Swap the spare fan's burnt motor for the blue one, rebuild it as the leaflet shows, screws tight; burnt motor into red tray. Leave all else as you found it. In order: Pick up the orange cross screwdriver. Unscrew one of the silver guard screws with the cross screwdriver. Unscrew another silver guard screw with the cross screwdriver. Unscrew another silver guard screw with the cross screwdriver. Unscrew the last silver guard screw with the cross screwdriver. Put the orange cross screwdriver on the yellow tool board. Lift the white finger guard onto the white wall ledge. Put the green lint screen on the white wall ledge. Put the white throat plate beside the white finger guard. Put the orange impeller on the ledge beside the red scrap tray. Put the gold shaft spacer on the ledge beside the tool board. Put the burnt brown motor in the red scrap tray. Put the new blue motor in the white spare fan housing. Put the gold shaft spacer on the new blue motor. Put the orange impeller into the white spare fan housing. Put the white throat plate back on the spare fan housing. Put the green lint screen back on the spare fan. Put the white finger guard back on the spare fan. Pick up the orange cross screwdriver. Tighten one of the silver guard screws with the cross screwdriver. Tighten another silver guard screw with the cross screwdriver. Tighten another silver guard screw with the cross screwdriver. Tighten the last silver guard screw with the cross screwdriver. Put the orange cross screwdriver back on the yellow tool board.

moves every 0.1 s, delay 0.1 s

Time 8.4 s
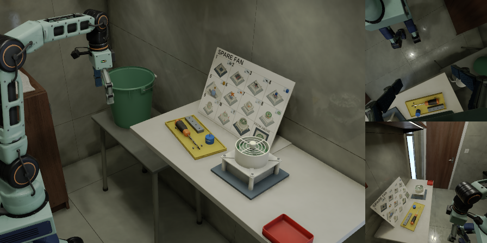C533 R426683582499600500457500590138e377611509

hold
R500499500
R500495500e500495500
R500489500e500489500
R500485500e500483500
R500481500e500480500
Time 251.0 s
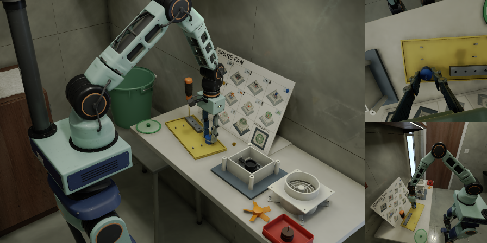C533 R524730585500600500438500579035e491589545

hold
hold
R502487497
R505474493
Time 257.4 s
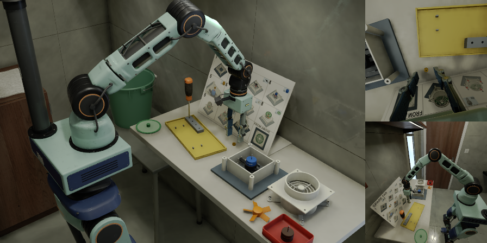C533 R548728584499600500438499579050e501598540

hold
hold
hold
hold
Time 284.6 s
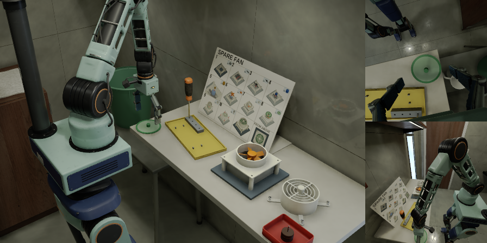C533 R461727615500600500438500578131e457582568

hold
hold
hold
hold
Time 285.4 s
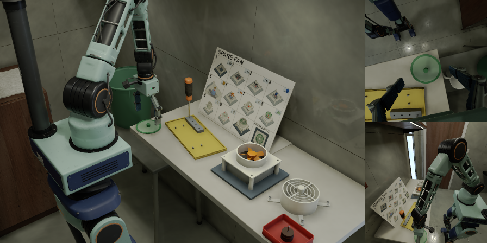C533 R461728615499600500438500579129e458583569

R500511500500500500460
R500506499500500500460
R500502500500500500460
R500500500500500500460
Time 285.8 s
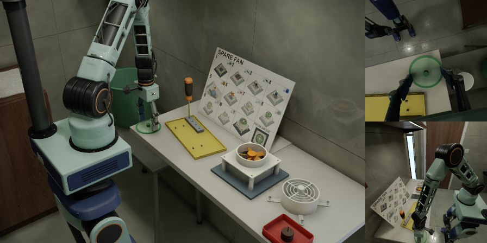C533 R461734615499600500438500579078e458587572

R500499500500500500472
hold
hold
R500500500500500500464
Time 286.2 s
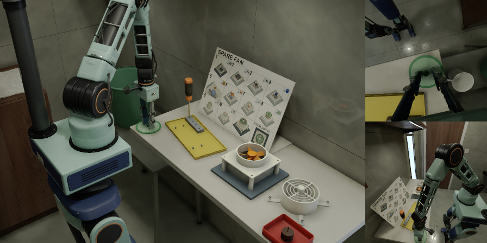C533 R461734615499600500438500579036e458587572

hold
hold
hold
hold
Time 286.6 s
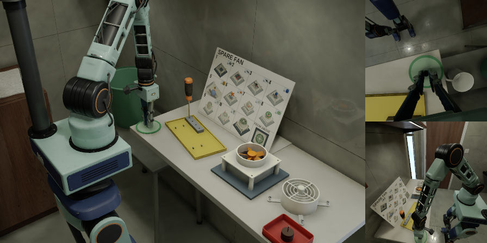C533 R461734615499600500438500579015e458587572

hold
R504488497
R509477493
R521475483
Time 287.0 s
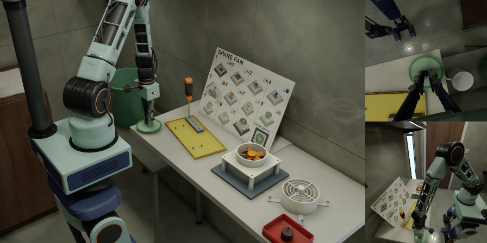C533 R462730614499600500438500579015e458585571

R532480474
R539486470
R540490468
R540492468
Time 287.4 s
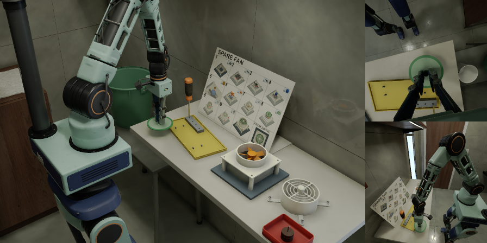C533 R476722602499600500438499579015e464578559

R540491469
R540491468
R539490468e516495472
R540489469
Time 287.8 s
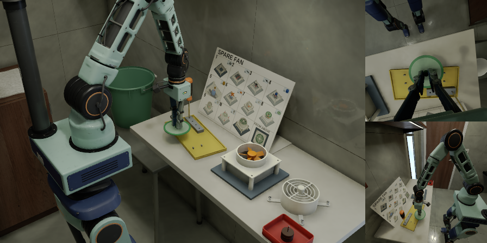C533 R494718589499600500438499579015e472575547

R540487469
R539487469
R539487469
R539488469
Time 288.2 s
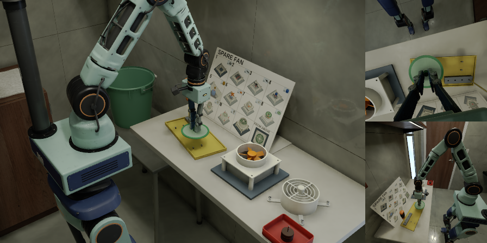C533 R512713575499600501438499578015e478573534

R539488468
R540488469
R540489469
R540490468
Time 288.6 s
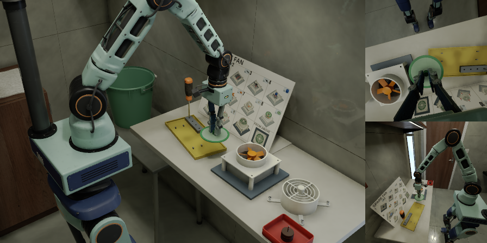C533 R529707562499600501438499578015e482573525

R540491468500500499500
R540492468
R539495469e515510482
R535500472
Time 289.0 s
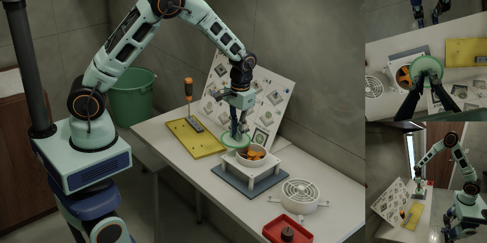C533 R547704547499600501438499578015e487576517

R529505477
R518508486
R508509493
R503506498
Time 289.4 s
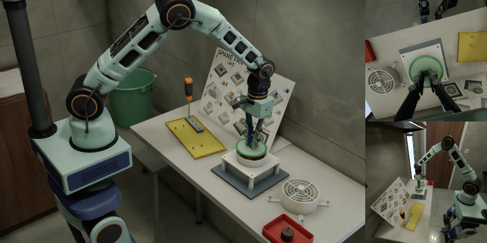C533 R558706539499600501438499578015e494581512

hold
hold
hold
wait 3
R500504500
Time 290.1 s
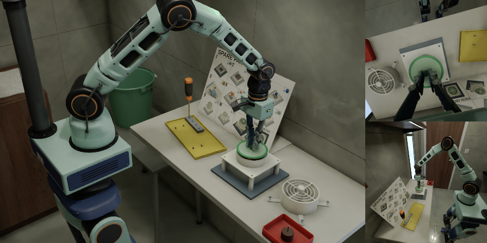C533 R558707539500600501438499578015e494582512

R500507500
R500507500
R500504500
R500502500
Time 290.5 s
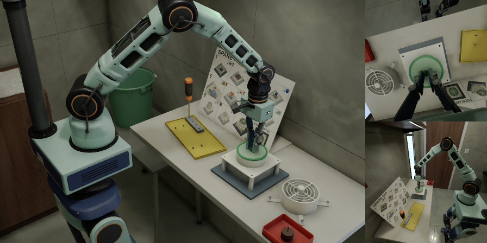C533 R558709539500600501438499578015e495583512

hold
hold
R500501500500500500529
hold
hold
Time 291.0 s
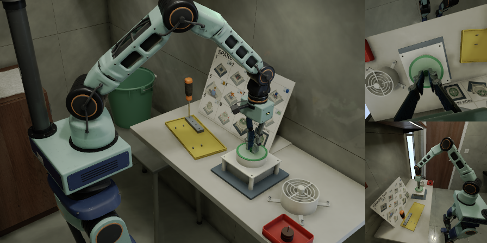C533 R558710539500600501438499578015e496583512

hold
hold
hold
hold
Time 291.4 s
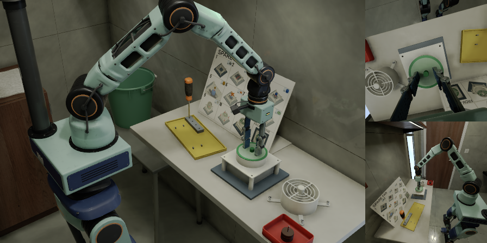C533 R558710539500600501438499578044e496583512

hold
R500492500
R501479499
R506475493
R515481484
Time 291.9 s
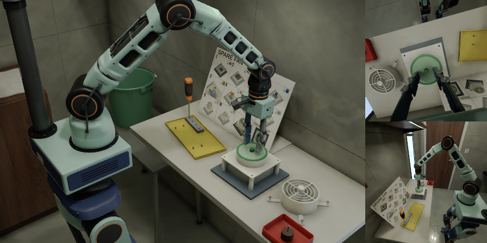C533 R559704538500600501438499578044e494581512

R525493475
R532503467
R535509462
R536510461
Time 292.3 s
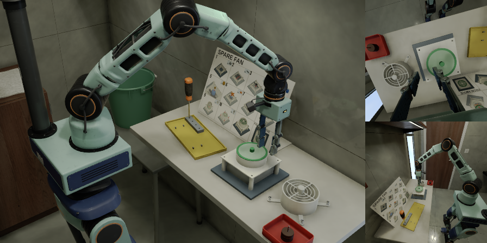C533 R570702526499600501438499578044e497584507

R537510462
R537510462
R533512465
R528515470
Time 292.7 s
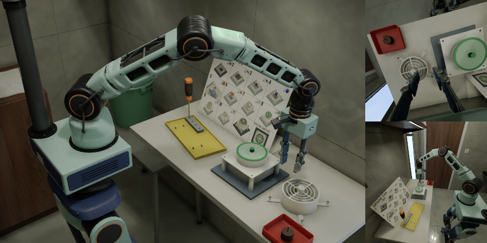C533 R586706510499600501438498578044e506598500

R520517479
R510516490
R504511497
hold
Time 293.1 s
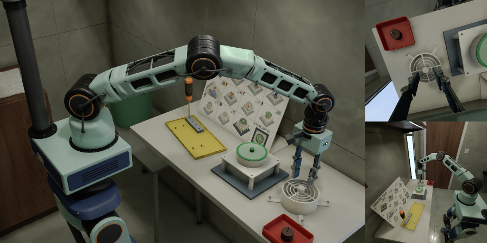C533 R593713502499600502438498578044e512610497

hold
hold
hold
hold
hold
